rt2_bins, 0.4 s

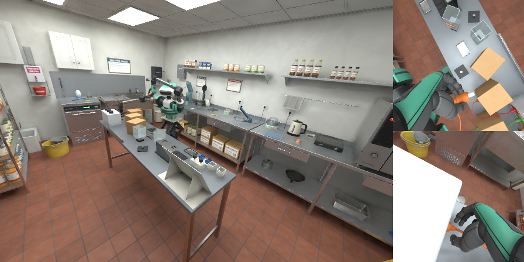R 447 -666 914, 19 28 -94, -32 -89 -33, 28, tips 15 25 124, 24 68 125, 6 68 125, -10 40 66, -21 39 60. L 363 -22 1349, 7 -71 -70, -6 -71 70, 16, tips 15 -31 124, 25 -60 125, 7 -62 125, -10 -43 56, -22 -42 51. Base. Camera 1564 1535 1679, -77 -50 -38, -57 81 9

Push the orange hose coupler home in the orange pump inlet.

0 126 126 136 128 128 129 182 128 128 128 128 128 128 128 128 128 128 128 128 128 128 128 128 128 128 128 128 128 254 129 128 128 128 128 128 128 128 128 128 128 128 128 128 128 128 128 128
